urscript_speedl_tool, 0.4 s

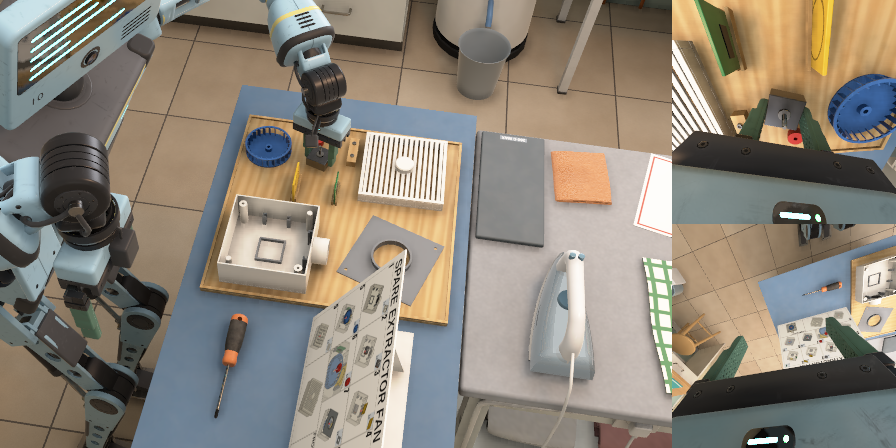R -242 905 581, 0 100 0, 21 0 98, 110. L 20 1397 1245, -1 100 1, -89 -1 46, 44. Base. Camera 1434, 3 80 60, 100 -4 0

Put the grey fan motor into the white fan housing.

speedl(in_tool([0.000, 0.000, 0.000, 0.00, 0.00, 0.00]), a=5) # right
rq_move(0) # right
speedl(in_tool([0.113, -0.010, -0.134, 0.00, 0.00, 0.54]), a=5) # left
rq_move(178) # left
set_base([0.000, 0.000, 0.000])
